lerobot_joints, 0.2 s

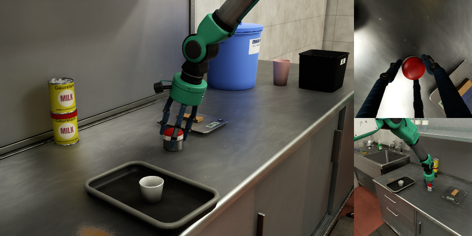R joints -48 41 29 68 0 24 90, 643 693 40, 21 24 -95, 63 71 32, 65. Torso joints 157. Camera -496 857 482, 94 -15 -31, -16 -99 -1
{"j1.pos": -48.5, "j2.pos": 40.8, "j3.pos": 29.1, "j4.pos": 67.8, "j5.pos": 0.2, "j6.pos": 23.8, "j7.pos": 89.9, "grip.pos": 51, "t1.pos": 156.9}

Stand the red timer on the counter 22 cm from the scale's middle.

{"j1.pos": -48.4, "j2.pos": 39.5, "j3.pos": 28.7, "j4.pos": 68.3, "j5.pos": 0.3, "j6.pos": 24.9, "j7.pos": 89.8, "grip.pos": 46, "t1.pos": 157.0}
